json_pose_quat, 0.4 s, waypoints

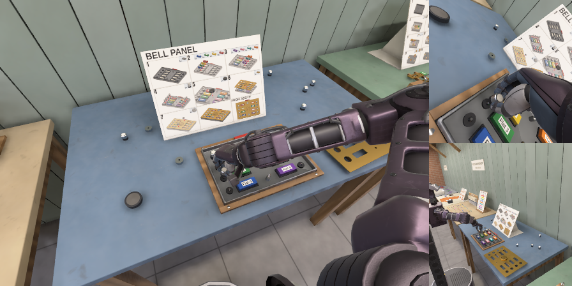R 419 -177 55, 0 0 -100, 94 34 0, 14, tips 13 26 104, 20 54 105, 5 52 105, -8 35 47, -18 35 43. Base. Camera 123 -31 561, 61 -24 -76, -36 -93 0
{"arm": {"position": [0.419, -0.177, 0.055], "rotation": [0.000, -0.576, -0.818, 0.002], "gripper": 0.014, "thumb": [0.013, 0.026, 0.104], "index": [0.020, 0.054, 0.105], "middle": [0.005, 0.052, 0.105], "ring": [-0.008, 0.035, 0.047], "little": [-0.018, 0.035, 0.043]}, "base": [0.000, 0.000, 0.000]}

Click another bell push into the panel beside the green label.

{"arm": {"position": [0.419, -0.176, 0.036], "rotation": [-0.018, -0.576, -0.818, 0.001], "gripper": 0.000, "thumb": [0.013, 0.039, 0.101], "index": [0.019, 0.048, 0.103], "middle": [0.005, 0.046, 0.103], "ring": [-0.008, 0.036, 0.047]}}
